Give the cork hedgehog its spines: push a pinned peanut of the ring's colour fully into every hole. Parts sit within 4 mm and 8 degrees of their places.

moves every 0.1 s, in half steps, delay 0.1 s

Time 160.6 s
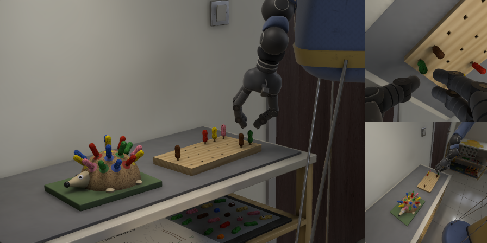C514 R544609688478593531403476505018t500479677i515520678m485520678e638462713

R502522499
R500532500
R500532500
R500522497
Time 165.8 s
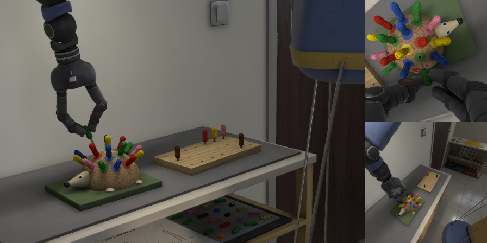C514 R431593627513598514402515489007t500486676i515513677m485520678e488452676

hold
R507508492494502499500
R510516487489502498500
R513518490492502499500
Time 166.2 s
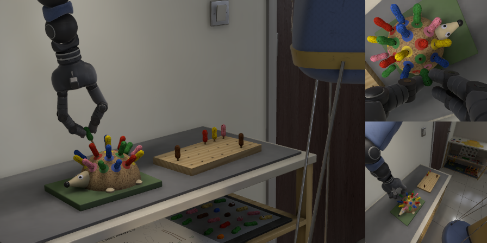C514 R432596626514599510402515489007t500486676i515513677m485520678e489454677

R508514494
R508514494
R510516493e497510500
R511520492
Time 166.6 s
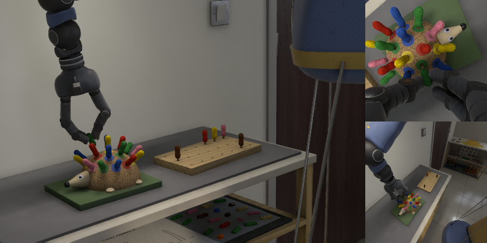C514 R433599625514599508402515489007t500487676i515514677m485520678e490456678

R514526492
R514522495
Rt500497502i500489497
Rt500494503i500488496
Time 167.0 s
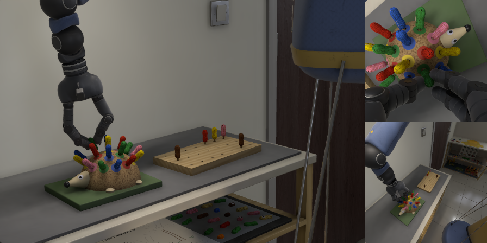C514 R435602625514599508402515489008t500486676i515514678m485520678e490458678

Rt500492504i500487495
Rt500497502i500491497
R503496498t500502499i500499500
R504494499t500505497i500505501m500501500
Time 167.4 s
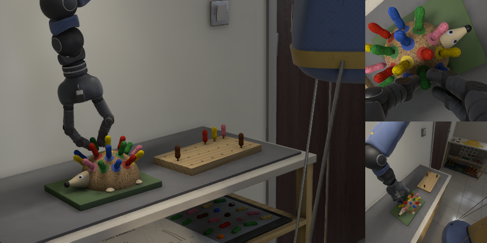C514 R435602625514599508402515489012t500481679i515511677m485520678e490458678

R503494500t500503497i500506501m500503500
R499492498t500500498i500506500m500504500
R496490498i500504500m500502500
R493488498m500498500
